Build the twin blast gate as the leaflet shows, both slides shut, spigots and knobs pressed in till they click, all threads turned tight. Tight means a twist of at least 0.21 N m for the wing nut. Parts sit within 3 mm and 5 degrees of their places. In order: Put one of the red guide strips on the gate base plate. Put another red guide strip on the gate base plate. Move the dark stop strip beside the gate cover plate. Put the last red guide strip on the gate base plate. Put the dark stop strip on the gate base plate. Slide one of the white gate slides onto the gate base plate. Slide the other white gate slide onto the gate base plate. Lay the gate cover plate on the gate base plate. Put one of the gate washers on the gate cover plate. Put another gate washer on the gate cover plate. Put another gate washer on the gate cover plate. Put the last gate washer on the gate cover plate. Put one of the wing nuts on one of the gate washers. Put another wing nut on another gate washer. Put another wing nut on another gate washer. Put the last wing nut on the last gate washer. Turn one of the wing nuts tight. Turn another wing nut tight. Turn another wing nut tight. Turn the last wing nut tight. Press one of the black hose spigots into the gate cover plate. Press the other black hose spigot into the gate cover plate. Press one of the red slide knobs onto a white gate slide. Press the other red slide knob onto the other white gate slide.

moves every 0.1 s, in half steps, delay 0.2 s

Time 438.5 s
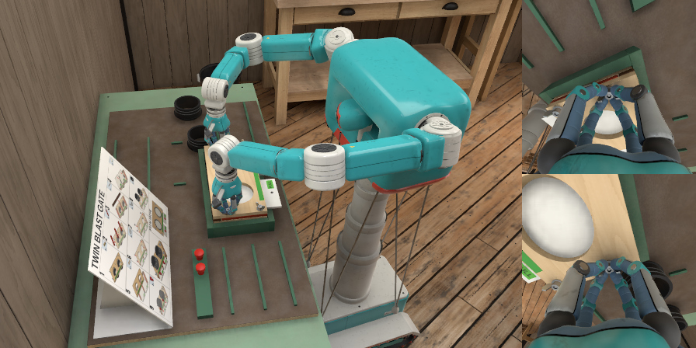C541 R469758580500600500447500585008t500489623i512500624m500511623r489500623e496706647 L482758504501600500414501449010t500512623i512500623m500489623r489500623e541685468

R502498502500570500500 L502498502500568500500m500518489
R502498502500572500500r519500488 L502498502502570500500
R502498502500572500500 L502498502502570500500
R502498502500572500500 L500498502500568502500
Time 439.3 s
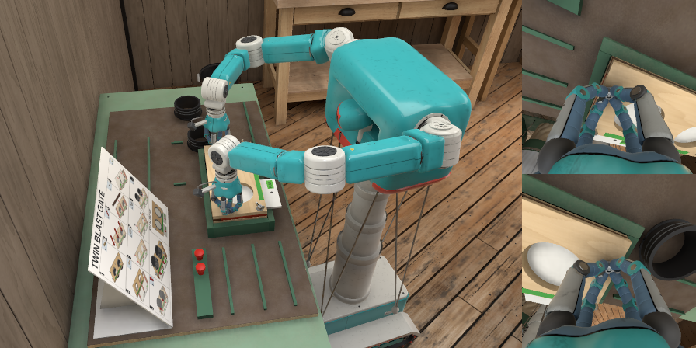C541 R469758580500600500532500595007t500490623i511500624m500510623r489500623e496708647 L481758504501600500404501530008t500511622i511500622m500490622r490500622e541687467

R502498502500574500500 L502498502500570500500
R502498502500572500500 L502498502500570500500
R502498502500572500500 L502498502502570502500
R502498502500574502500 L502498502502570502500
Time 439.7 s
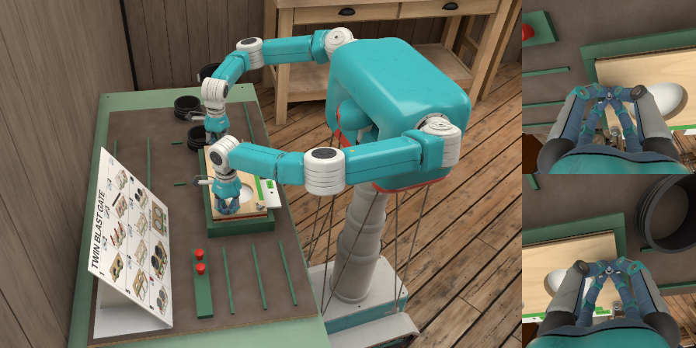C541 R469758580500600500576500566007t500490623i511500624m500511623r489500623e497710646 L481758504502600500431501573008t500511622i511500622m500490622r490500622e541688467

R504498500500574502500 L502498502500570500500
R504498500500572500500 L502498504500568500500
R502498502500556500500 L502498504500552500500
R504498500500536500500 L504498502502536500500
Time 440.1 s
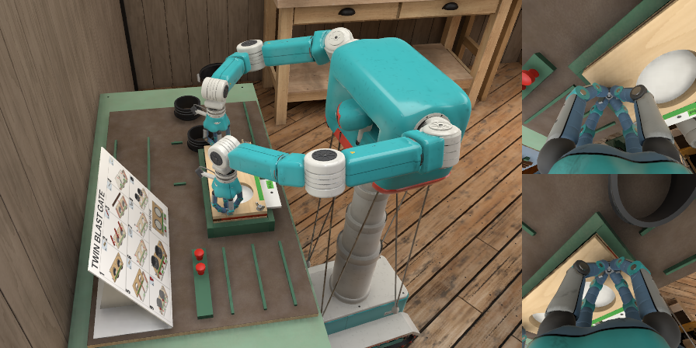C541 R469758580500600500598500519008t500490623i511500624m500511623r489500623e497712646 L481758504501600500475500597009t500512622i511500622m500490622r490500622e541689467

R504498500500528500500 L504498502500528500500
R504498500500526500500 L504498502500526500500
R504498500500528500500e504512500 L504498502500526500500
R504498500500528500500 L504498502502526500500
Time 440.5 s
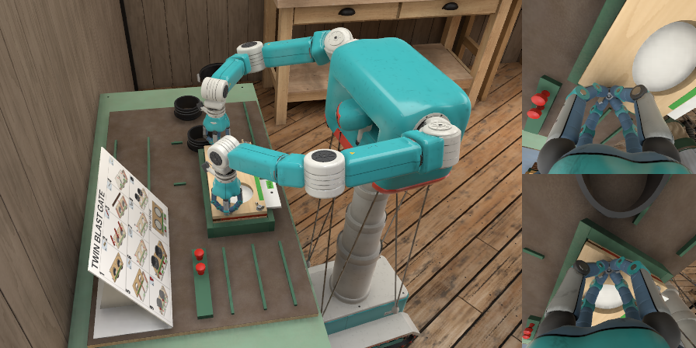C541 R469758580500600500599500489008t500490623i511500623m500511623r489500623e497713646 L481758504502600500503500600009t500512622i511500622m500490622r490500622e541689467

R504498500500526500500i480500488 L504498502500526500500
R502496500500498500500 L502496500500498500500
hold
hold
